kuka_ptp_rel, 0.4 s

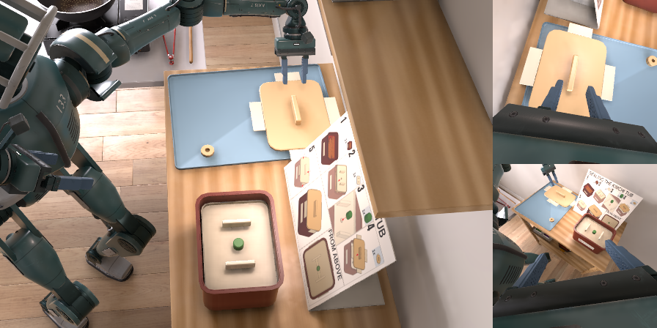R joints 103 47 -39 119 -64 89 -1, 313 -97 447, 31 67 -67, 94 -14 30, 110. L joints 87 81 -94 43 -51 86 -91, 418 637 109, 35 -45 -82, -78 -63 1, 44. Torso joints 334. Base. Camera 880 -430 1340, -28 49 -82, 84 54 4

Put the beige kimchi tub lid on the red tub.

R: PTP_REL {A1 0.06, A2 0.03, A3 0.05, A4 0.08, A5 0.06, A6 0.00, A7 0.08}
L: PTP_REL {A1 -7.93, A2 -3.60, A3 -0.93, A4 1.04, A5 5.64, A6 -8.49, A7 -1.03}
